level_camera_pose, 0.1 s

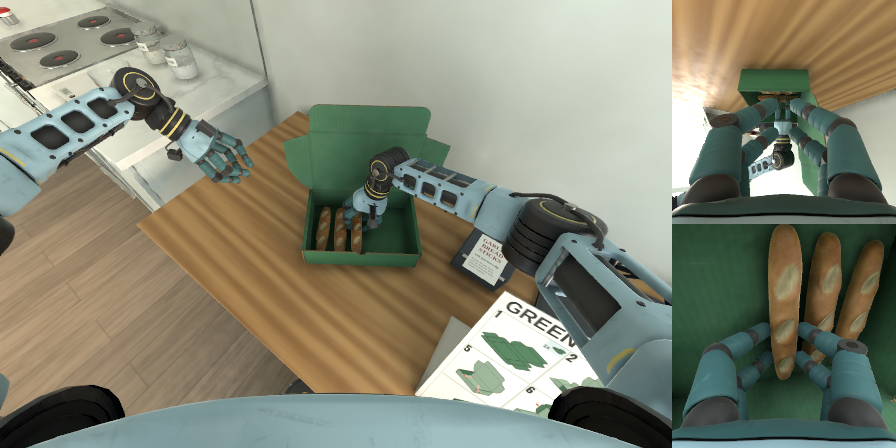R 62 617 421, -24 97 1, -97 -24 4, 24, tips 19 -20 130, 19 20 131, -19 19 131, -19 -19 131. L -214 434 436, 62 79 -3, 5 0 100, 11, tips 19 14 131, 19 -14 131, -19 -14 131, -19 13 131. Base. Head 0 56. Camera 645, 0 83 56, 100 0 0
R515654355476597501403476504024t500500500i500500500m500500500r500500500 L446609359562579497505500600011t500500500i500500500m500500500r500500500 B500500500 E500500

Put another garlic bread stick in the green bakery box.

R515655355476597501403476504031t500495500i500504500m500504500r500496500 L447609359562579497505500600011
